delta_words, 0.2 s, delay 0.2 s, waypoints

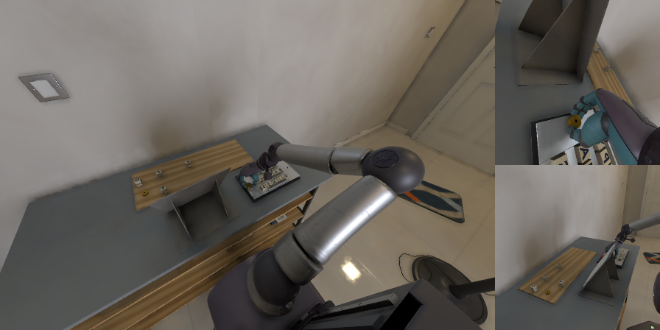R 6 619 496, 1 100 -1, -98 1 19, 19, tips 14 28 124, 24 62 126, 6 63 125, -10 41 57, -21 40 52. Base. Head -31 44. Camera 1410, 0 70 71, 100 0 0

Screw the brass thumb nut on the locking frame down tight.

R down 1 cw 45 close 17t505520494i498489496m500491496r500502499l500502498 B500500500 E502500
